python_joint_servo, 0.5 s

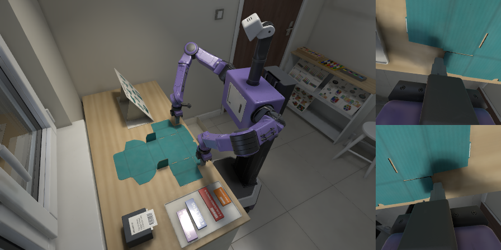R joints 122 49 29 120 -73 -58 66, 410 -252 764, 0 0 -100, 15 -99 0, 0. L joints 117 32 37 128 -79 -55 109, 350 144 764, 0 0 -100, 15 -99 0, 0. Torso joints 691. Base. Camera 653 797 1746, -22 -70 -69, -96 28 2
right.servo_j([2.124, 0.859, 0.505, 2.098, -1.280, -1.005, 1.153])
right.gripper.move(0.000)
left.servo_j([2.048, 0.563, 0.645, 2.242, -1.375, -0.956, 1.910])
left.gripper.move(0.000)
torso.move(0.691)
base.move(0.000, 0.000, 0.000)

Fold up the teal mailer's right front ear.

right.servo_j([2.086, 0.832, 0.505, 2.086, -1.321, -0.964, 1.175])
left.servo_j([2.003, 0.545, 0.649, 2.218, -1.413, -0.945, 1.930])
